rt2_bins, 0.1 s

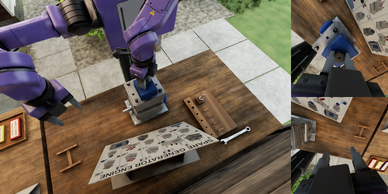R 388 -384 1126, 0 0 -100, 42 -91 0, 60. L 352 -104 1067, 0 0 -100, 60 -80 0, 29. Base. Camera 643 -215 1539, -43 16 -89, 42 91 -4

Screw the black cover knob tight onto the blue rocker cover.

0 128 128 128 128 128 128 91 128 128 128 128 128 89 198 128 128 128
